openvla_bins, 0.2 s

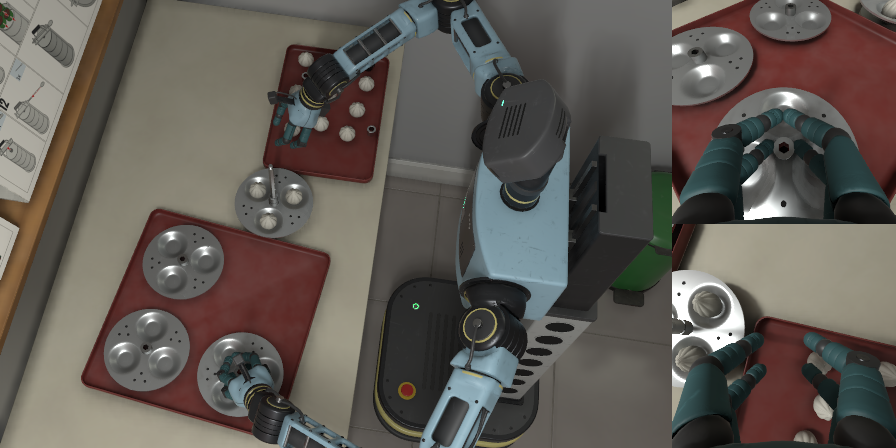R -114 -208 1835, -44 44 78, -10 -89 45, 39, tips 19 -27 131, 19 27 131, -19 27 131, -19 -27 131. L -200 287 1639, -40 -28 87, 85 -46 25, 0, tips 19 6 132, 19 -8 131, -19 -17 131, -19 17 131. Base. Camera 2390, 3 -44 -90

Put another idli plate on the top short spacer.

126 112 144 127 158 138 89 128 128 128 128 128 128 128 128 128 128 128 128 128 128 128 128 128 128 1 128 127 127 128 130 126 128 132 127 128 124 127 128 128 128
